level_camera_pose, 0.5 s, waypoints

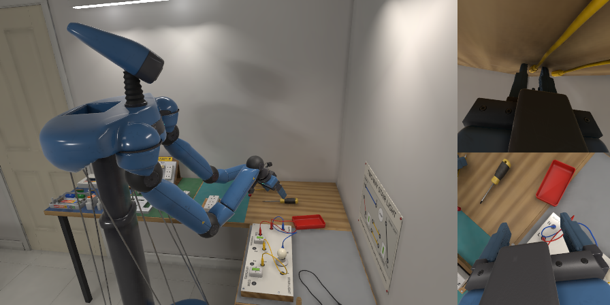R 184 674 1191, 45 82 36, 63 0 -78, 89. L 261 872 1612, 77 64 8, -10 0 99, 23. Base. Camera 888, -2 36 93, 100 6 0
R546668548545582536563500422089 L565718653577564508490500599023 B500500500

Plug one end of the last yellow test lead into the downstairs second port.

R546669548 L565718653577564508490500599000
